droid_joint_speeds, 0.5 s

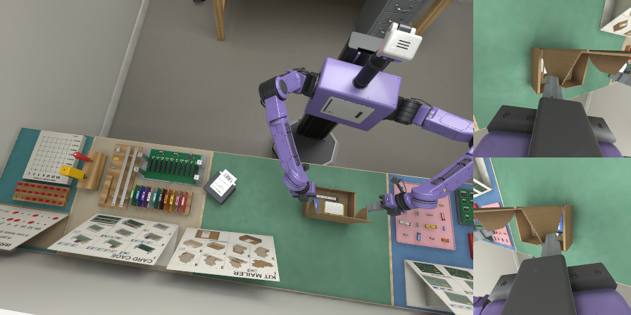R joints 136 21 40 86 1 -59 25, 568 -46 174, 9 52 -85, 26 -83 -49, 0. L joints 144 58 41 109 -34 -63 56, 524 206 176, 27 -46 -85, 6 -87 49, 0. Torso joints 640. Base. Camera 795 -285 1243, -27 -11 -96, -33 94 -2

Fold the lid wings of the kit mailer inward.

[-0.02, 0.06, -0.01, -0.02, 0.00, -0.03, -0.07, 1.00, 0.02, 0.07, -0.03, -0.01, 0.00, -0.04, -0.08, 1.00, 0.000, 0.000, 0.000, 0.000]
